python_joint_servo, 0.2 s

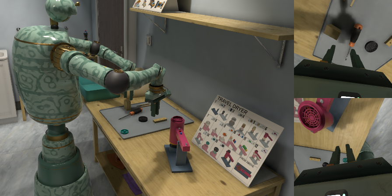R joints 78 70 -82 105 113 -100 131, 428 -382 219, 1 1 -100, -90 -43 -1, 19. L joints 79 20 -99 81 105 -89 108, 484 92 118, -1 0 -100, 32 -95 -1, 48. Torso joints 414. Base. Camera -168 -1437 792, 43 82 -38, 89 -45 3
right.servo_j([1.353, 1.220, -1.434, 1.837, 1.980, -1.751, 2.284])
right.gripper.move(0.019)
left.servo_j([1.378, 0.357, -1.727, 1.407, 1.824, -1.546, 1.878])
left.gripper.move(0.048)
torso.move(0.414)
base.move(0.000, 0.000, 0.000)

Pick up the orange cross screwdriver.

right.servo_j([1.316, 1.291, -1.431, 1.960, 1.958, -1.732, 2.162])
left.servo_j([1.296, 0.231, -1.726, 1.231, 1.752, -1.476, 1.836])
